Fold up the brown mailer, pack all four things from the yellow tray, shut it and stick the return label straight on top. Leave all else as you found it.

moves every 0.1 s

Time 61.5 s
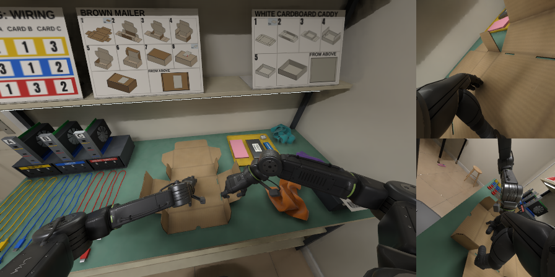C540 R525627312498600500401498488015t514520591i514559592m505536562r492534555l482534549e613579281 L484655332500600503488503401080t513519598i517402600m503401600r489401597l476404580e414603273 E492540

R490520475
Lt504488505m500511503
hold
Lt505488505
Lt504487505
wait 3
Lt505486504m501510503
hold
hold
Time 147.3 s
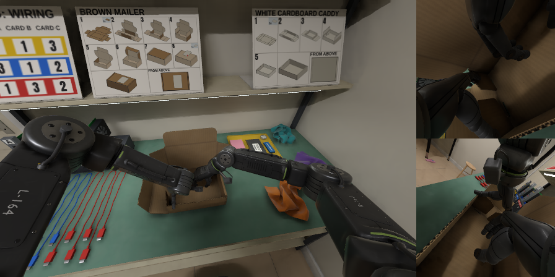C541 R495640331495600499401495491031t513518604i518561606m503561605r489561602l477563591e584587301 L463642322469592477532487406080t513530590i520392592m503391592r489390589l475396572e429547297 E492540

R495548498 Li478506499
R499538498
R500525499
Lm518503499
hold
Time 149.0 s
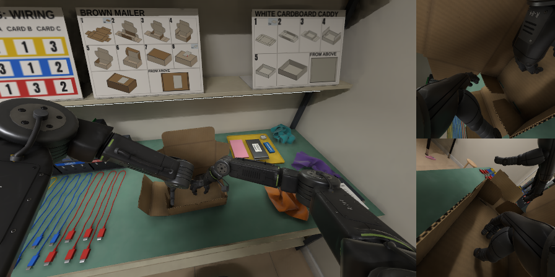C540 R493654331496600499400496491030t513518605i518561606m503561605r489561602l477563591e580593300 L463629321469592477532487406080t513529592i515392591m508394594r489390589l475396572e428537295 E492540

Li502499500m498497499
Rt496499500 Li502500500m498497499
Li502500500m498498499
Lm498499499
L498498500501504498500t500495504i501506505m498506505r500507505l502505506e497492497
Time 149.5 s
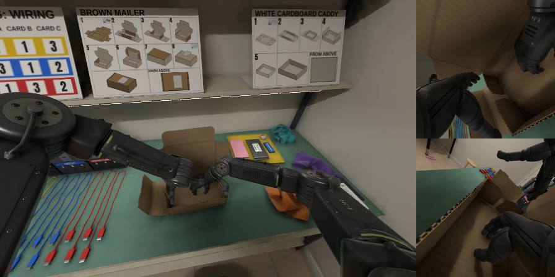C540 R493653331496600499400496491031t513518605i518561606m503561605r489561602l477563591e580593300 L463628321468592477532487406080t513530591i518391591m504391592r489390590l475397572e428535295 E492540

L494494500502510495500t500490507i500512509m499512509r500513509l502510510
L491490500504516493500t500489508i500512509m500512509r500514509l501511510
L488489501505520491500t500492505i500513508m500513508r500513508l500511508e467485482
Rt495499500 L488488501506521490500t500495503i500513507m500513506r500512505l500509506e459492479
L488488501505521490500t500496502i500513505m500513503r500512503l500510506e449504475
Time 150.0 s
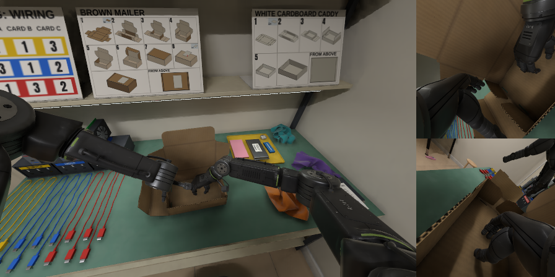C540 R493654331496600499400496491031t513518604i518561606m503561605r489561602l477563591e580593300 L460624321475596490508491401080t513518600i518410604m503410605r489411602l476413586e418530290 E492540

L488488501505521490500t500494503i500512502m500512501r500511501e441516470
L487489501506521490500t500492503i500510500m500512500r500512500l500505503e439524465
Rt495500500 L487489502506521490500t500491504i500511500m500512501r500512500l501506503e442527461
L486489502506521490500t500489502i500506500m500511500r500510500l501510503e446529457
L486490502506521490500t500491501i500506500m500505500r500505500l500508502e452529455
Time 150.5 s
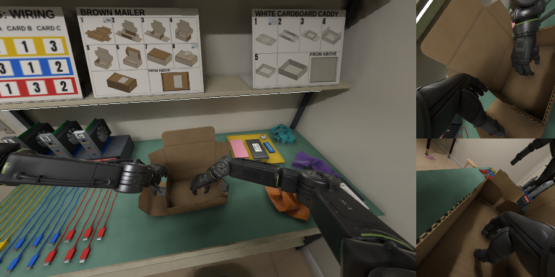C540 R493653331496600499400496491031t513518604i518561606m503561605r489561602l477563591e580593300 L456619322486599502479499402068t513507604i518426605m504427606r489427602l477423591e395538276 E492540

L485491501506521490500t500490500i500504500m500503499r500503500l500504501e457527453
L484493501506521490500t499488500m500501500l500501500e465523455
L484495501506521490500t500489501i500506500m500504500e472519458
L483497500505521490500t500498500i500501500m500501500l500501500e478513462
L482498500505522490500t500497500i500501500m500501500e483509466
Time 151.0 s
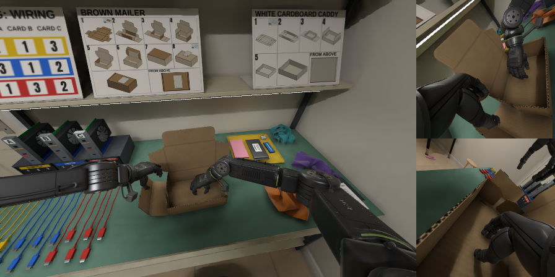C540 R493653331496600499400496491031t513517604i518561606m503561605r489561602l477563591e580593301 L450617323502599511451511414047t513492605i518432605m504432605r489430602l477428592e381548258 E492540

L482500499505521490500t500499500i500498500m500499500e488505473
Rt495501500 L482502500506519491500e492500480
L482503500506517492500e494502484
L481506500505516493500e494516484
L479508500505516493500
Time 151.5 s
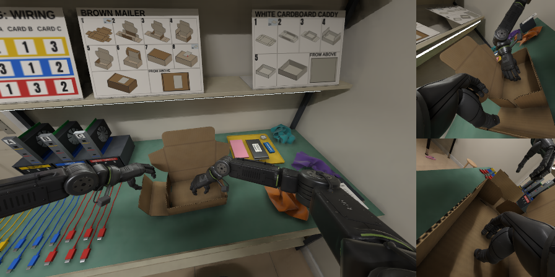C540 R493654331496600499400496491031t513518604i518561606m503561605r489561602l477563591e580593301 L443618323518597515431524431048t513491605i518431605m504431605r489430602l477428592e377550248 E492540

L477511498505518492500
Rt495501500 L475514496506520491500
L473516495507521491500
L472516495507522491500
L472516496507522491500
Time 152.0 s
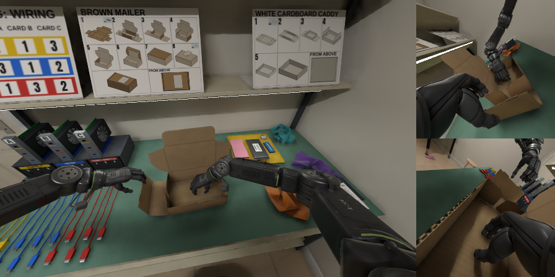C540 R493653331496600500400496491031t513517604i518561606m503561605r489561602l477563591e581593301 L431624321535593515418538458048t513491605i518431605m504431605r489430602l477428592e375563243 E492540

Rt495502500 L472517496507522490500e506524508
L476515496506519492500e507524510
L485510497504512495500
hold
hold
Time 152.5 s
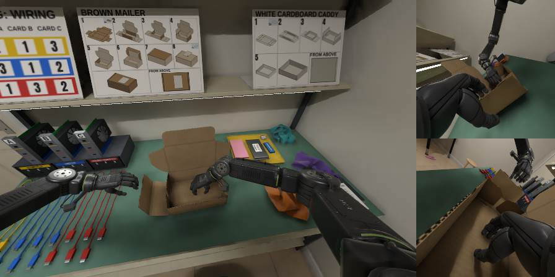C540 R493654331496600499400496491031t513517605i518561606m503561605r489561602l477563591e581593301 L424629320546588513415547477048t513491605i518430605m504431605r489430602l477428592e377571245 E492540

hold
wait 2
Rt495502499 L502510498500499499500
L505521496500499498500e503514498
L506529495500498498500e505521498
L507530494500498497500e506524497
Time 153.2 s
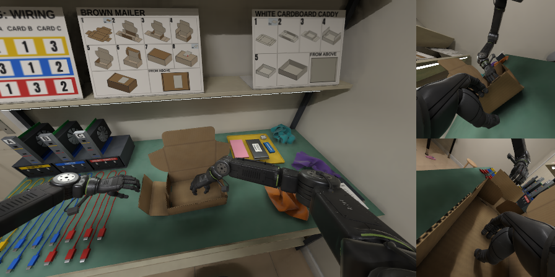C540 R493654331496600499400496491031t513518604i518561606m503561605r489561602l477563591e580593300 L425634319547587513416549476048t513491605i518430605m504431605r489430602l477428592e378574245 E492540

L508530494501498497500e506523496
L510528494501498497500e507523496
Rt495503500 L515516497501498496500e506519496
L520503501501498495500e505516497
L524493504502499494500e505514497
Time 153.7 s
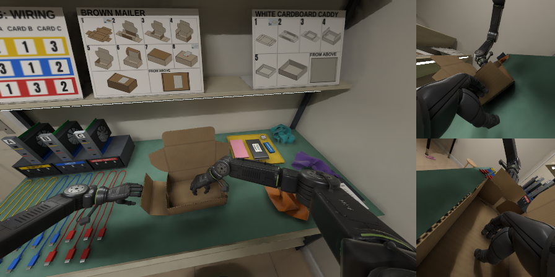C540 R493654331496600499400496491031t512518604i518561606m503561605r489561602l477563591e581593300 L430643317551585515419553475047t513491605i518430605m504431605r489430602l477428592e381583244 E492540

L526489505502500494500e505513498
Rt495503500 L526487505503500493500e506514498
L524487505503500492500e507516498
L517491503e505512499
Rt495503500 L509495502501500496500
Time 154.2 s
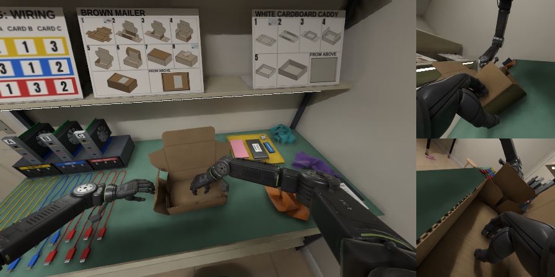C540 R493654331496600499400496491031t512518604i518561606m503561605r489561602l477563591e580593301 L440638319559579518425562477047t513491605i518431605m504431605r489430602l477428592e383589243 E492540

hold
Li500498500
L501500500
hold
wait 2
L502500500
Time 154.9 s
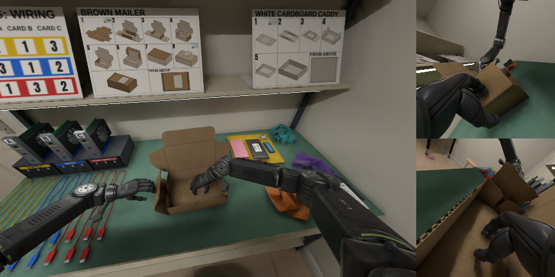C540 R493653331496600499400496491031t512518605i518561606m503561605r489561602l477563591e581593301 L441637319560578519426563477047t513491605i517431605m504431605r489430602l477428592e383589243 E492540

hold
hold
Li501498501
hold
Rt496503500
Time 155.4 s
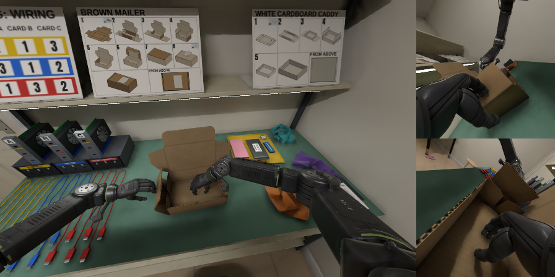C540 R493653331496600499400496491031t512518605i518561606m503561605r489561602l477563591e581593301 L441637319560578519426563477048t513491605i518430606m504431605r489430602l477428592e383589243 E492540

Li500499500
hold
L506499501500500499500
L514498503501500498500e505509501
L523497505501500497500i500500499e509515502
Rt497503499 L527497506501500496500e512518502
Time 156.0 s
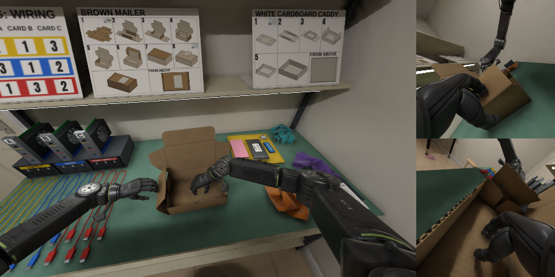C540 R493653331496600499400496491031t513518605i518561606m503561605r489561602l477563591e581593301 L444637320561577519427564477048t513491605i518430606m504431605r489430602l477428592e384591243 E492540

L529498506e513519503
L530500506e513518504
L530502506500501503500e511513508
Rt497502500 L530503506498502508500
L528506506496503513500
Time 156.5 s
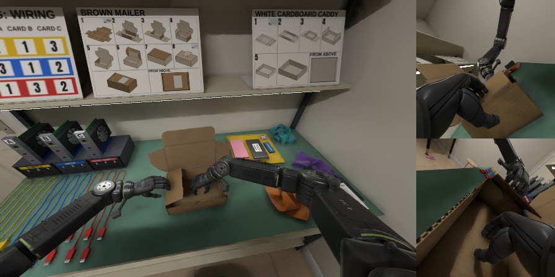C540 R493654331496600499400496491030t513518604i518561606m503561605r489561602l477563591e580593301 L456636322562576519428565478048t513491605i518430605m504431605r489430602l477428592e389598246 E492540

L524510506495502517500
L518515505495502520500
L512518503494501521500
L508521502494500522500
L507522501494500522500
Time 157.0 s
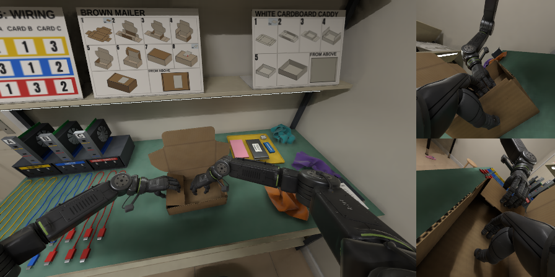C540 R493654331496600500400496491030t513518604i518561606m503561605r489561602l477563591e580593301 L463642324542590511413543476050t513492605i518430605m503430605r489430602l477428592e390593255 E492540

L505519501496500518500t500494499i500504500r500504500l500504500
L503512501t500491499i500505500m500502500r500506500l500505500
L501505501499500505500r500505500
Lt501490500i500504500m500503500r500501500l500503500
Lt501489499i500505500m500503500r500502500
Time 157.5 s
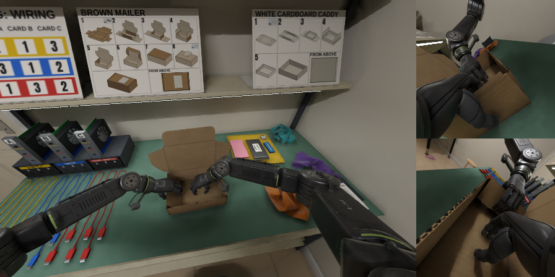C540 R493654331496600500400496491031t513518604i518561606m503561605r489561602l477563591e580593301 L464648324524597506406524474045t513490604i518434605m504431605r489434602l477433592e391591260 E492540

Rt498502500 L502501500t500489499m500503500l500503500
Lt500492500i500502500
Lt500494500i499500500m499500500
Lt500496500i500499500m500499500
Lt500496500i500499500
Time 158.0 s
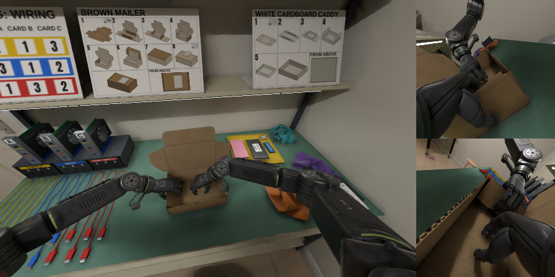C540 R493654331496600500400496491031t513518604i518561606m503561605r489561602l477563591e581593301 L464648324523597506406524474043t513490604i517435605m503434605r489435602l477436592e391590260 E492540

Lt500497500i500499500
hold
Rt498502501 L501501500t500493500i500501500
L499501500500500500500t501488499i500504500m500502500r500502500
L498502499500501500500t501484498i500506499m500503499
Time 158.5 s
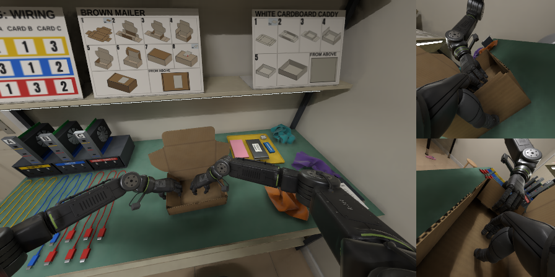C540 R493653331496600500400496491031t513518605i518561606m503561605r489561602l477563591e580593301 L464648324523597506406524474042t513490604i518436605m504434605r489435602l477436592e391590260 E492540

L497502499
Rt498502500 L497502499499501501500t501485498i500506499m500504499r500503499l500502500
L498502499499501501500t501486498i500506499m500503500l500503500
L498502498i500506499m500503500l500503500
L498501498500501500500t500488498i500507499m500503500l500503500
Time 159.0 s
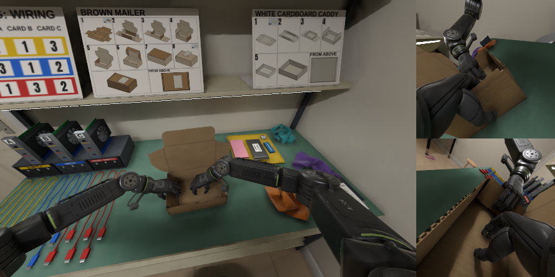C540 R493653331496600500400496491030t513518605i518561606m503561605r489561602l477563591e580593301 L462649324521598505406522475032t513483604i518439605m504437604r489438602l477439592e391590260 E492540

L497502498500502500500i500507499m500503500
L497502498i500508499m500504499r500502500e499497501
Rt498502499 L496502498500501501500m500505499l500502500
L496502498500501501500t501491499i500509499
L496502498500501501500r500502500
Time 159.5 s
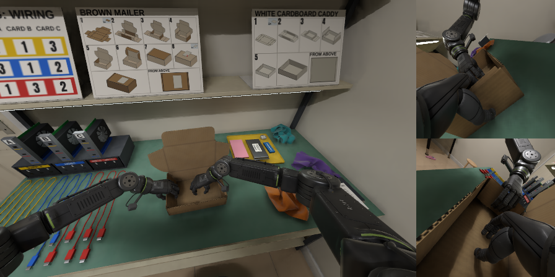C541 R493654331496600499400496491030t513519604i518561606m503561605r489561602l477563591e580593300 L461650323521598505405521477026t513478603i518440605m503439605r489438602l476441592e390589259 E492540

Rt498501500 Lt501492499i500509498m500505499l501502500
hold
hold
Rt498500501 Lr501503500
hold
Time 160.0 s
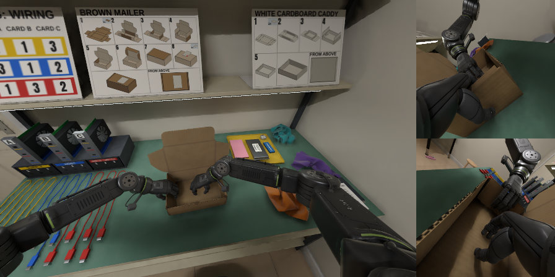C541 R493654331496600500400496491030t513519604i518561606m503561605r489561602l477563591e580593300 L460650323520598505405521478024t513476603i518441605m503440605r490439602l477441592e390589259 E492540

Rt497500501
L498505498499500502500
Rt497499500 L498509498499500504500
L499513498498500506500
L499514499498500507500t500494499i500509498m500505499r500503499
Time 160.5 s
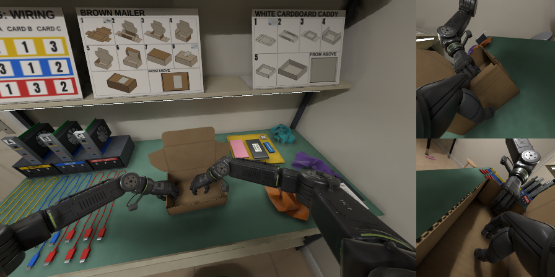C540 R493654331496600500400496491030t513518604i518561606m503561605r489561602l477563591e580593300 L460652323516599504404516478020t513475603i518443604m503442604r490441602l477442592e391589261 E492540

L499511500l500502499
Li500508499m500505499r500501500
Lt500495499l500501500
Lt500494499i499507499m501504500
Rt499499501 L499507499t500493499r500501500
